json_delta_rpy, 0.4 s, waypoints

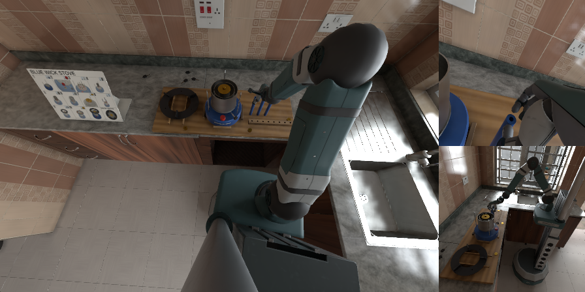R 595 101 177, 12 31 -94, 97 -26 4, 16, tips 17 25 106, 17 67 107, 6 44 73. Base. Head 12 67. Camera -3 185 831, 38 8 -92, 20 -98 0

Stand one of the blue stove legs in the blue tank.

{"arm": {"position": {"x": -0.1, "y": -0.1, "z": -10.3}, "rotation": {"roll": 0.0, "pitch": -0.1, "yaw": 0.0}, "thumb": {"thumb_x": 0.0, "thumb_y": 0.8, "thumb_z": 0.1}, "index": {"index_x": -0.1, "index_y": 2.2, "index_z": 0.8}, "middle": {"middle_x": 0.0, "middle_y": 0.0, "middle_z": 0.5}}, "base": {"forward": 0.1, "left": 0.0, "turn_left": 0.0}}
